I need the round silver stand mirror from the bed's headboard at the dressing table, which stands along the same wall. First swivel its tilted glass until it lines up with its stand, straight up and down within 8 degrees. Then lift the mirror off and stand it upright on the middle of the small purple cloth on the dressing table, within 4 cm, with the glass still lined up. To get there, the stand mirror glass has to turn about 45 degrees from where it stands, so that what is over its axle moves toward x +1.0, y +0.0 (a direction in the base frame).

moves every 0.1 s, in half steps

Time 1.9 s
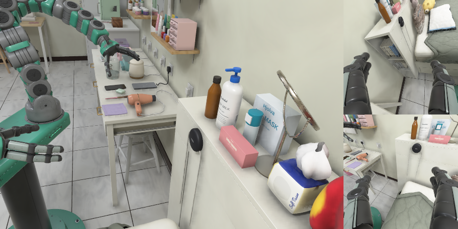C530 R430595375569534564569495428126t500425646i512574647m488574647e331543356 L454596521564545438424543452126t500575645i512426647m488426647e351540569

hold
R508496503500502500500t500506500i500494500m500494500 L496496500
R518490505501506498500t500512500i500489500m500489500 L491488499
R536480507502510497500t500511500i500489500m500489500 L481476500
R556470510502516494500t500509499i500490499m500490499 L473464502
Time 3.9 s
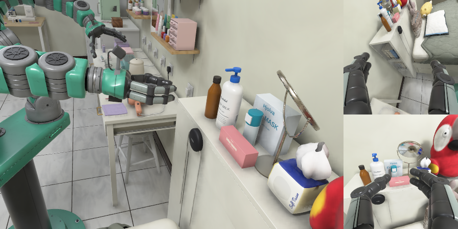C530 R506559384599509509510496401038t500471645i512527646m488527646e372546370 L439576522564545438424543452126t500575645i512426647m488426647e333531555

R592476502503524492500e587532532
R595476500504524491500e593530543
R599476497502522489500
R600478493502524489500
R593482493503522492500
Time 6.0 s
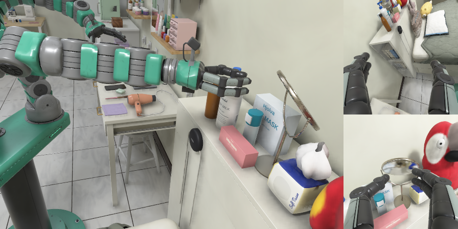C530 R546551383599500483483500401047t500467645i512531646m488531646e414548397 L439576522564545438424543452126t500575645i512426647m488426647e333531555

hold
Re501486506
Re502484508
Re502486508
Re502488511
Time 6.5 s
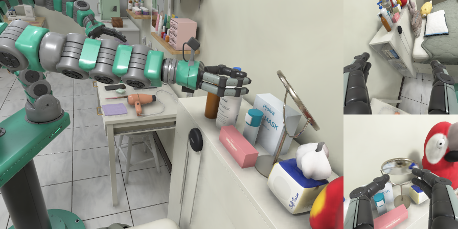C530 R545551383599500483483500401047t500467645i512531646m488531646e414544399 L439576522564545438423543452126t500575645i512426647m488426647e333531555

Rt500502500i500498500m500498500
R510504499t500508500i500493500m500493500e512500508
R523506498t500504500i500499500m500499500e523510508
R539512494t500513497i500491498m500491498e539524506
R553510496499500497500t500503500i500497500m500497500e552534507
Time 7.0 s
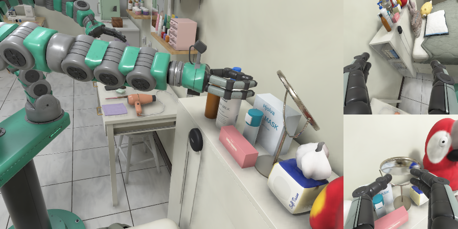C530 R549552382599501483483500401038t500472645i512528646m488528646e419546401 L439576522564545438424543452126t500575645i512426647m488426647e333531555

R558510495t500504501i500496501m500496501e559540512
R558514495i500497501m500497501
R547500494t500510497i500492498m500492498
R535498494t500501500i500499500m500499500e538518508
R525486495t500498501i500500501m500500501e527502503
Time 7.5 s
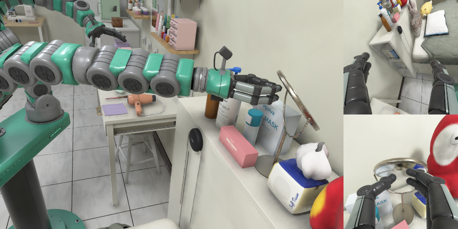C530 R563554380599500483483500401020t500482644i512519645m488519645e433555403 L439576522564545438424543452126t500575645i512426647m488426647e333531555

R522484495i500502501m500502501e524504499
R522480500e523512501 L500500500
R523478501t500499500e525516502
R524482499e529522500 L500500500
R524486496e530528498
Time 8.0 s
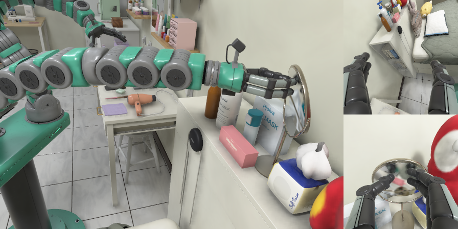C530 R569549379599500483483500401026t500478646i512521646m488521646e440559403 L439576522564545438424543452126t500575645i512426647m488426647e333531555

R523492498e530532498 L500500500
R518490497e528530497
R504502500e506506499
R484510502e475474503
R466516504
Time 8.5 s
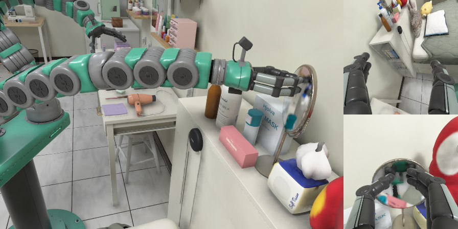C530 R572548379599499483483500401026t500478646i512521646m488521646e442561403 L439576522564545438424543452126t500575645i512426647m488426647e333531555

R458532506
R458546506501502503500
R472572503
R488588504501498506500
R506600499501498506500
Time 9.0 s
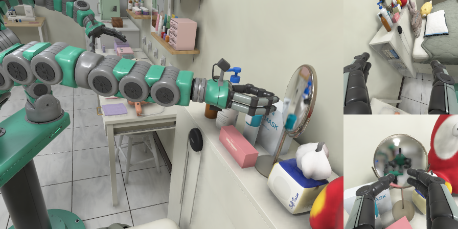C530 R563561381598500482482500402026t500478646i512521646m488521646e432556403 L439576522564545438423543452126t500575645i512426647m488426647e333531555

R515602495501500506500 L500500500
R517588496
R514574497501500503500 L500500500
R508552498501500503500
R504530500
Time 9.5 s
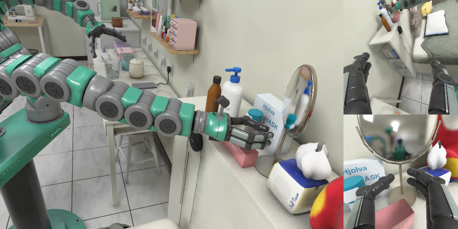C530 R567585380598503483483500401026t500478646i512521646m488521646e437566401 L439576522564545438424543452126t500575645i512426647m488426647e333531555

R503514499
R501506498
hold
hold
R510500499t500502500i500499500m500499500
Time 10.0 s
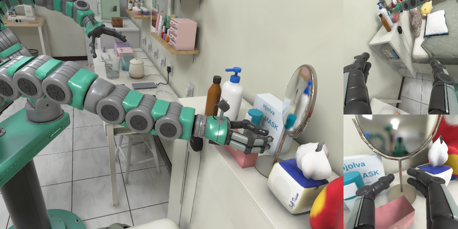C530 R567587380598503483483500401026t500478646i512521646m488521646e438567401 L439576522564545438423543452126t500575645i512426647m488426647e333531555

R521502497
R532504494499500502500t500507498i500495499m500495499
R538502493t500503500i500497500m500497500
R534506496t500505498i500496499m500496499
R523500498t500500501i500500501m500499501
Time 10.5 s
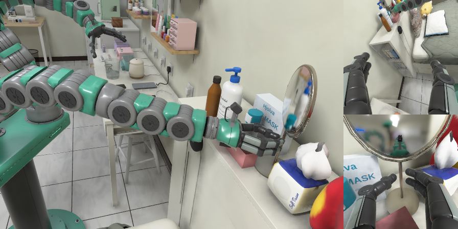C530 R575588379598505483483499401017t500483645i512517646m488517646e445573402 L439576522564545438424543452126t500575645i512426647m488426647e333531555

R512502496t500503501i500497501m500496501
R506504502502500501500i500497501
R503502499t500504500i500495500m500495500
Rt500505500i500494500m500494500
Rt500505500i500494500m500494500
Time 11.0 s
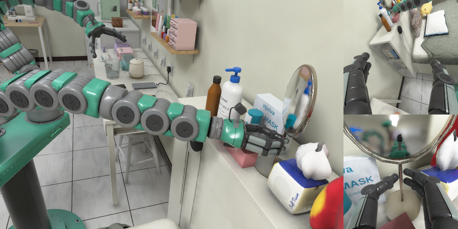C530 R577588378598505483483500401008t500487646i512513647m488512647e447575402 L439576522564545438423543452126t500575645i512426647m488426647e333531555

Rt500505500i500494500m500494500
Rt500502499i500498499m500498499
Rt500508496i500495497m500494497
Rt500514493i500491495m500490495
Rt500517492i500487495m500487494
Ri500488495
Rm500487494
R500498500
R500490500
R500478500
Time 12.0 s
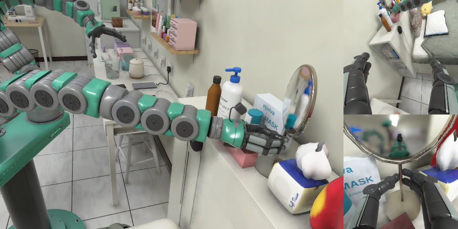C530 R577587378598505483483500402002t500490645i512510647m488509647e447575402 L439576521564545438423543452126t500575645i512426647m488426647e333531555

R500458500
R500446500498500499500
R500438500
R500446500
R499458502
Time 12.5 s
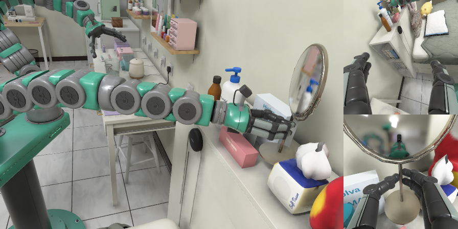C530 R577575377598505482482500402002t500490645i512510647m488509647e446571400 L439576522564545438423543452126t500575645i512426647m488426647e333531555

R498470503
R499486502
L500500500
hold
hold
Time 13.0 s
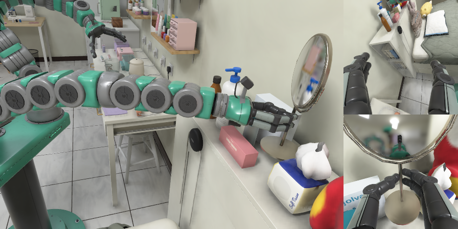C530 R577571378598505482482500402002t500490645i512510647m488509647e446570400 L439576522564545438423543452126t500575645i512426647m488426647e333531555

R500498500
hold
hold
hold
hold
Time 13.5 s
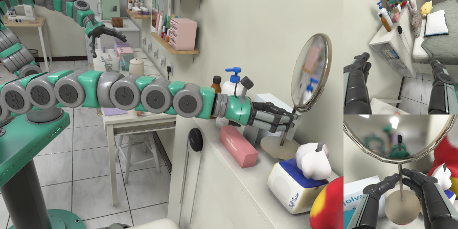C530 R577571378598505483483500402002t500490645i512510647m488509647e446570400 L439576522564545438423543452126t500575645i512426647m488426647e333531555

hold
Re500494507
hold
hold
R498500499 L500500500
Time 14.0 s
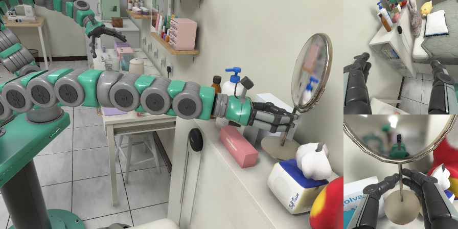C530 R577571377598505483483500402002t500490645i512510647m488509647e446569400 L439576521564545438423543452126t500575645i512426647m488426647e333531555

hold
R500500500e503502509 L500500500
hold
hold
R499498497 L500500500
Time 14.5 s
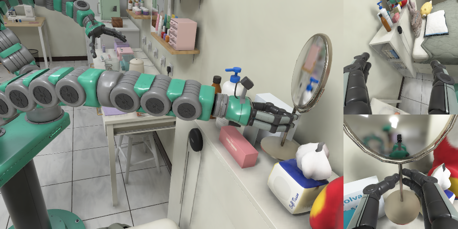C530 R577571378598505483483500402002t500490645i512510647m488509647e446569401 L439576521564545438423543452126t500575645i512426647m488426647e333531555

R500498500e502508511
Re501510513
R500498500
R498494499e502510511 L500500500
Re503516514
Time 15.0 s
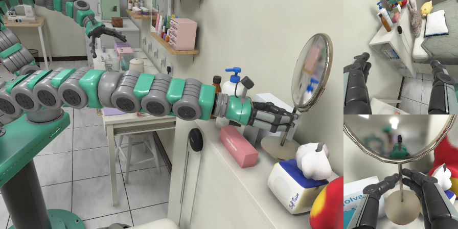C530 R577570378598505483483500401002t500490645i512510647m488509647e447572404 L439576522564545438423543452126t500575645i512426647m488426647e333531555

R499500502e505520515 L500500500
Re503520514
R489498502
R476498504500498500500e472480499
R456492510501494498500e452472497
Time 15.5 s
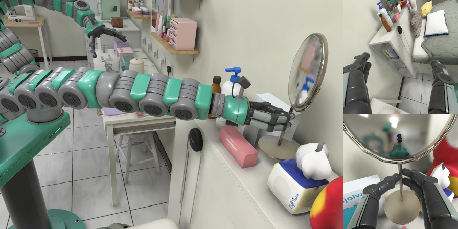C530 R574570379599505484484500401002t500490645i512510647m488509647e445572406 L439576522564545438423543452126t500575645i512426647m488426647e333531555

R440494512500494500500e436470492
R437500517500492500500e432470487 L500500500
R441496517500492500500e433474478
R444496514500492500500e436476471
R444496516501492503500e436478463 L500500500
